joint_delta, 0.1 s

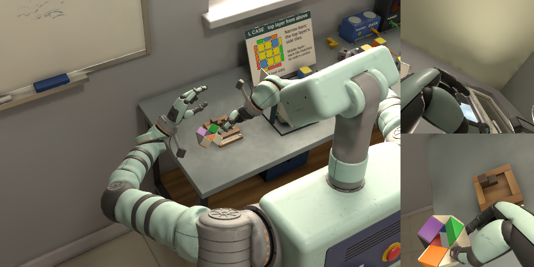R joints 66 48 -63 89 -108 54 -91, 556 -38 866, -18 90 -39, 61 -21 -76, 12, tips 13 22 105, 13 55 105, 5 38 52. L joints 67 39 -71 68 16 82 17, 561 18 1027, 13 -99 4, 4 -4 -100, 32, tips 13 -8 105, 13 -70 105, 6 -36 62. Torso joints 215. Base. Camera -285 483 1850, 62 -33 -71, -47 -88 0

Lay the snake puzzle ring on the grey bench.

R463482479530385412563488t500511497i502488496m500500500 L497501504503495506492501t500500500i500500500m500499499 B500500500
